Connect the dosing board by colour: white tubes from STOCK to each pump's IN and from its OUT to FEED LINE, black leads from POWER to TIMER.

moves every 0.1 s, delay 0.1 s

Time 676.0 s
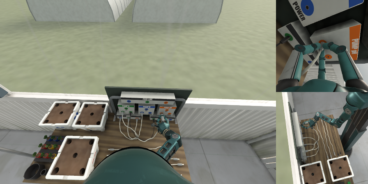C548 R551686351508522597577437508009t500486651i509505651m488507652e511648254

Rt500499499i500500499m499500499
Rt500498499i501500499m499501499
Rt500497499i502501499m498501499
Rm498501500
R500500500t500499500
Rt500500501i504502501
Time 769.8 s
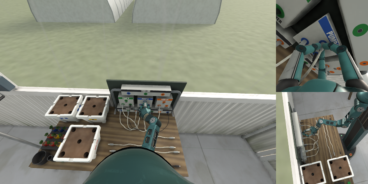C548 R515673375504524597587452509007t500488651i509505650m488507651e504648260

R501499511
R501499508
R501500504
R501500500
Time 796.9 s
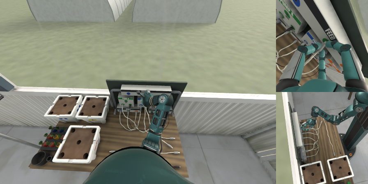C548 R515645370489562578592476532016t500489654i518510652m485509653e515640279

hold
R500500503
R500499506
R500499507
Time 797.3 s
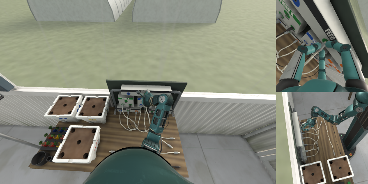C548 R515645370489562578592476532016t500489654i518510652m485509653e515640280

R500500508
R501500509
R501500509
R500499507
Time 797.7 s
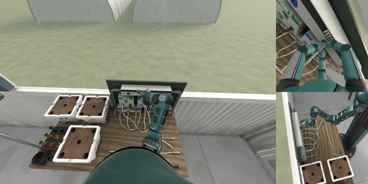C548 R515644372489562577592477532016t500489654i518510652m485509653e515639282

hold
hold
R500501503t500507497m509495496
R499502500502500500500t500499500m501500500
R499504499507501500500i501501500m499500500
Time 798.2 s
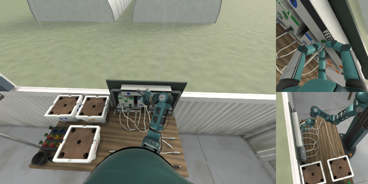C548 R515644372489562578592477532016t500489654i518510652m485509653e515639282

R500504498512503500500t500498500i502501500m499501500
R500505497514504500500t500498500i503502500m499501500
R499506497515504500500t500497500i503502500m498501500
R499506497515504500500t500492499i503502500m497502499
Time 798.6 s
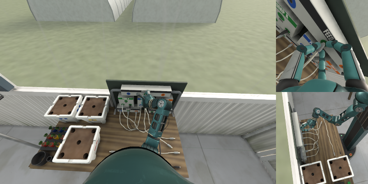C548 R515645371492550586593472525021t500486654i519511652m483510654e512643273

R500505498515504499500i501500500m498501499
R500505498515504499500t500496499i499499500m501500499
R500505498513504500500i497498500
R500502498508503500500t500501500i496498500
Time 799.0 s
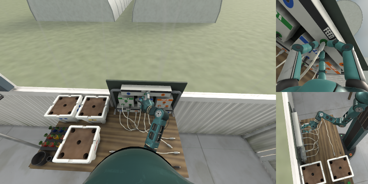C548 R515647370498529596594467512029t500479653i521512652m481511653e507647261

hold
hold
R500501501
Rt500504500i498499500m503498500
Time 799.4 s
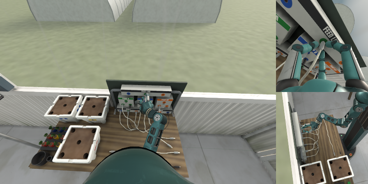C548 R515647370500522598594467507024t500480653i518510652m482510653e505648258

Rt500506500i496498500m505497500
hold
Rt500506500i496498500m505497500
Rt500502500i496498500m505497500
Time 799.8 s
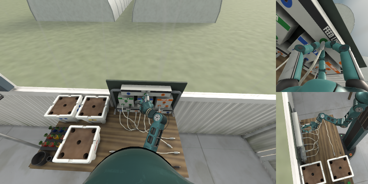C548 R515648370500522598594467507016t500485653i515509652m486508653e505648258

Rt500501499i496498500m501500499
Rt500500499i495497500m500500499
Rt500511495i490494494m512493493
Rt500526485i473484478m531482477
Rt500533478i465480467m539477466
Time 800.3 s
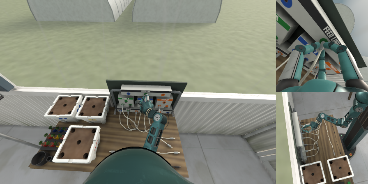C548 R515648370500522598594467507012t500486653i511506653m487508653e505648258

Ri466480469m537478467
R500499501i467481470
R500498504
R500498506t500533477i466480467m538477464
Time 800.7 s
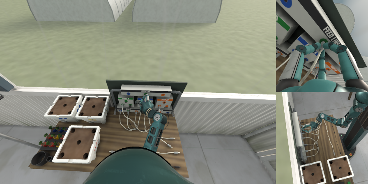C548 R515648370500522598594467507008t500488652i510506651m489507652e505648258

R500499508t500536473i462478461m541476458
R501499510t500539469i460477455m544474452
R501499512t500540467i459476453m545473449
R501499513
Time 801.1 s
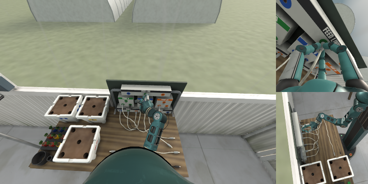C548 R515647372500523597594467508007t500488652i509505651m489507652e506648260

R501498515i459476452
R501498517
R501499517
R502498517
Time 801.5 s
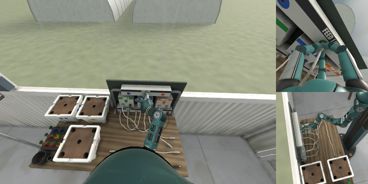C548 R515647374500523597594467508007t500488652i509505650m489507651e506647262

R502498519
hold
hold
hold
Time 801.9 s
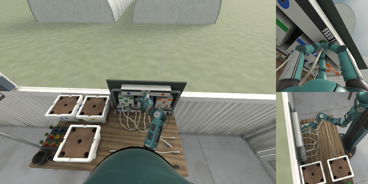C548 R515647375500523597594467508007t500488652i509505650m488507651e507647264

R501499515
R501499511
R501499508
R500500504
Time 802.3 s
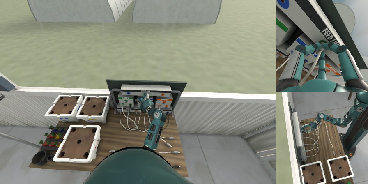C548 R515647374500523597594467508007t500488652i509505650m488507652e506647262

R500500501
R500500498
R500500497
Rt500536473i462478461m542476457
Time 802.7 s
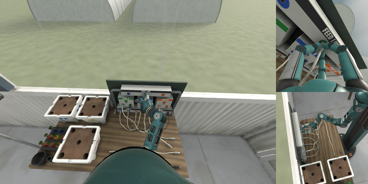C548 R515647372500522597594467507007t500488652i509505650m489507652e506648259

Rt500534476i464479466m540477462
Rt500537471i461478459m543475455
Rt500540467i459476452m545474449
hold
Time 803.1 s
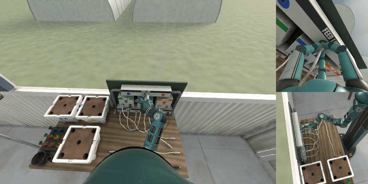C548 R515647372500522598594467507007t500488652i509505650m489507652e506648259

Rt500532477i465480467m538478465
Rt500512494i486492491m515491491
Rt500499500i500500501m500500501
Rt500499500i501500500m499500500
Rt500499499i501501499m499501499
Rt500499499i501501499m499501499
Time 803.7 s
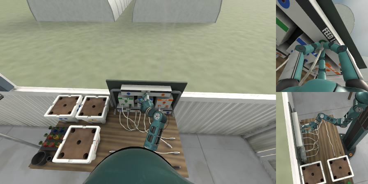C548 R515647371500522598594467507012t500485653i511506652m487508653e506648259

Rt500496499i504502499m496502499
Rt500494500i506503501m496502500
Rt500496500
hold
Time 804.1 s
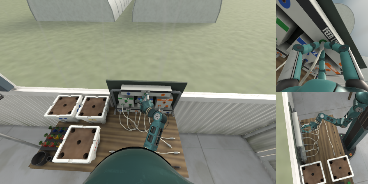C548 R515647371500522598594467507019t500482652i514508651m484509652e506648259

R500499499
R500494491498500500500
R501488482495500500500
R503484477491503501500
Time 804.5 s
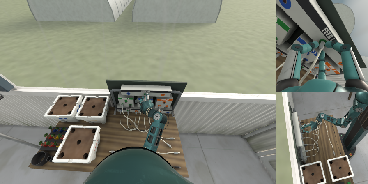C548 R515646369500523597594467508024t500480652i517510652m482510652e505648258

R506485476488507501500
R509494478488511501500
R510504480491515502500
R510512482494517502500
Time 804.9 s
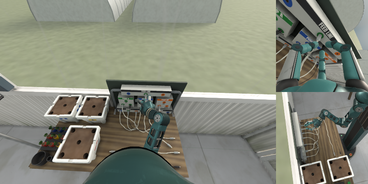C548 R517641361507536593595469505024t500480652i517510652m482510652e505648256

R511516483495517501500
R512518483496518500500
R512519483497518501500
R512521484497518501500
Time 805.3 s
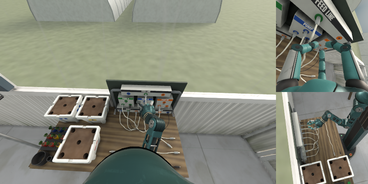C548 R524648351532546583594470481024t500480652i517510652m482510652e500649247

R513523484497518501500
R513523484497518501500
R513524484497518501500
R512524485497518502500
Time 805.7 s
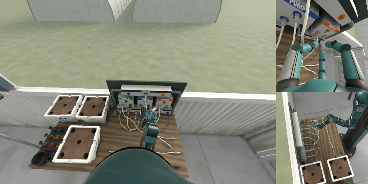C548 R530658344552551569586471457024t500480652i517510652m482510652e497649238

R512524485497518502500
R513525485497518502500
R514526485497518502500
R513526485496517502500
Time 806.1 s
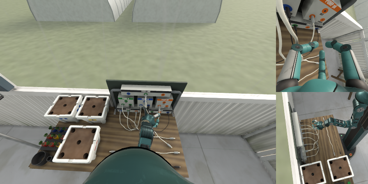C548 R536669336567555550572470437024t500480652i517510652m482510652e497649234

R513526485496517503500
R513526485497518503500
R514527485497518503500
R514527485497518503500
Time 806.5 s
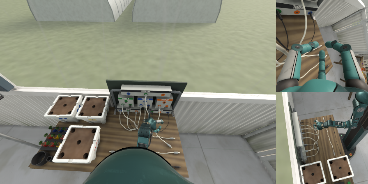C548 R542681329575560528554469421024t500480652i517510652m482510652e497649235

R513527485498518503500
R513528485498518503500
R513528485497518504500
R513529485498518504500
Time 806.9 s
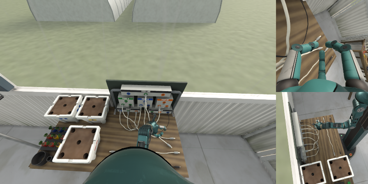C548 R549693321577564504532468411024t500480652i517510652m482510652e498649238

R513530486498518504500
R513532486498518504500
R513534486498517504500
R511535488499514503500
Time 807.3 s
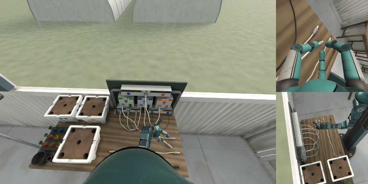C548 R554707314571568481508466406024t500480652i517510652m482510652e499649246

R508533491500511503500
R504524494500506502500
R502514497500502501500
R500507499500501500500
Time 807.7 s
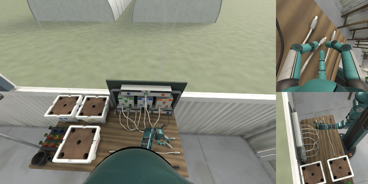C548 R558721310564570469493464407024t500480652i517510652m482510652e502649253

hold
hold
R500500500
hold
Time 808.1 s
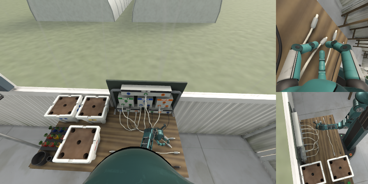C548 R558722309563570468493465407024t500480652i517510652m482510652e502649254

hold
R506500497t500501500i498499499m502499499
R512499493500501500500t500505498i494496497m507496497
R515499491500502500500t500501500i498499499m502499499
R514500492500502500500t500504498i494497497m507496497
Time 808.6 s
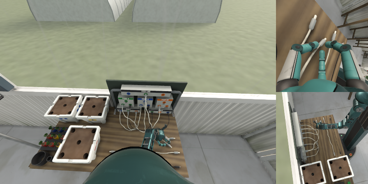C548 R561722308563570468492464407020t500481652i516509651m484509651e502649253

R509505495t500497502i504502502m496502502
R504510497
R501510499
R500508500
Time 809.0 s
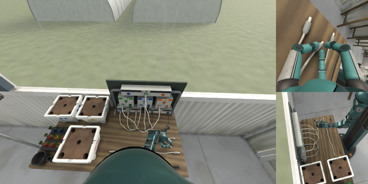C548 R565724306562571467490464407017t500482651i514508650m486508651e503649254

hold
R500501500
hold
hold
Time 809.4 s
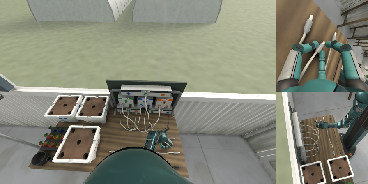C548 R565727305563570466490464407023t500480653i517510652m483510652e504648255

Rt500506500m503498501
Rt500505501m507496497
hold
Rt500506499m507496496
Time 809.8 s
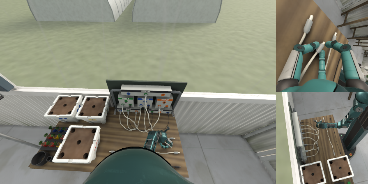C548 R565727305563570467490464407020t500484653i517510652m485509653e504648255

Rt500507498m507496496
Rt500508498m507496496
Rt500508498
Rt500509497
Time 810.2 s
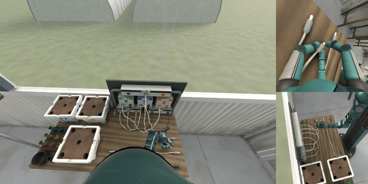C548 R565727305563570467490464407017t500485654i517510652m486508651e504648255

Rt500511496
Rt500512494
hold
hold
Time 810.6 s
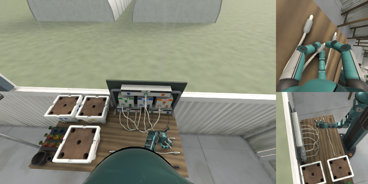C548 R565727305563570467490464407017t500488654i517510652m485509652e504648255

hold
hold
R502492499
R505486497500499500500
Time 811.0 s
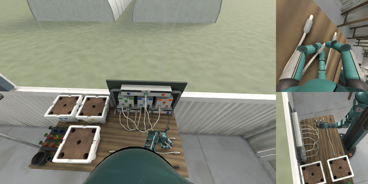C548 R565727305563570467490464407017t500489653i517510652m483510652e504648255

R511490491500494500500
R515498487500489500500
R512506491500492500500
R506512496
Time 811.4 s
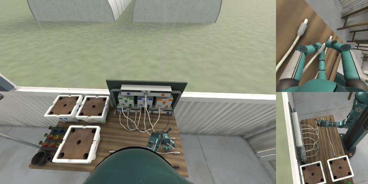C548 R569723302565571472499465406017t500489653i517510652m483510652e502649249

R502511499
R501507500
hold
hold
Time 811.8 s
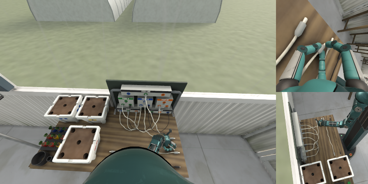C548 R571727301566571474501464407017t500489653i517510652m483510652e503649250

hold
Rt500505498m508495496
R500501500t500502499m503498499
Rt500499500m499500500
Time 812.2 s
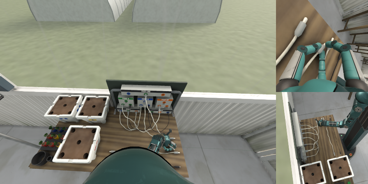C548 R571727301566571474501465406017t500489653i517510652m483510652e503649250

Rt500499500i501501500
Rt500499500i502501500m498501500
Rt500498500i503502500m498501500
Rt500497500i503502500m497502500
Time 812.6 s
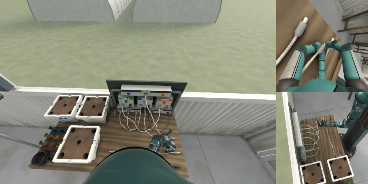C548 R571727301566571474501464407019t500487653i518510652m482510652e503649250

Ri501501500m496502500
Ri499499500
Ri497498500m496502501
Ri497498500m497502501
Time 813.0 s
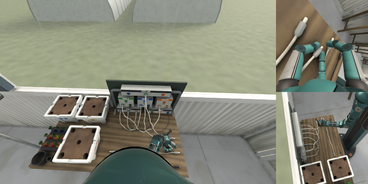C548 R571727301566571474501464407024t500485653i520512652m480511651e503649250

R498494501
R495487503m497502501
R491488507500505500500t500496499m501500500
R488494510500511500500t500495499m503498500
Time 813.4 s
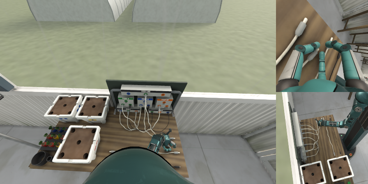C548 R570725302565571474501464407024t500485653i517510652m478513652e502649249

R488497512500514500500m504498500
R488498511500513500500t500498500m504498500
R492499508500508500500i501500500
R496499503500504500500
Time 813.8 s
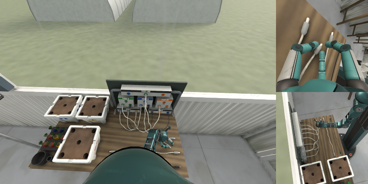C548 R564723306560571462484464408025t500480652i517510652m481511652e504648256

hold
hold
hold
hold
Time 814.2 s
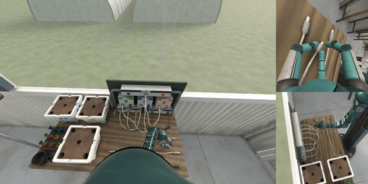C548 R563723307558571460480465409024t500480652i518510652m482510652e504648258

R500494500498497499500
R499486500496494498500
R495476501496492497500
R491469501496491498500
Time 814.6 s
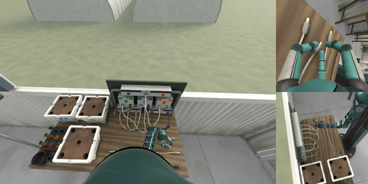C548 R563720307561569461484462409024t500480652i518510652m482510652e503648256

R487475503499494500500
R485487504503497502500
R486502503504497502500
R488515501503498502500
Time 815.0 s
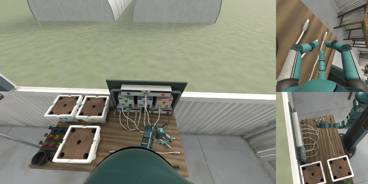C548 R558709308565568467493462408024t500480652i518510652m482510652e501649250

R493525500
R497529500501499501500
R499523501
R500514500
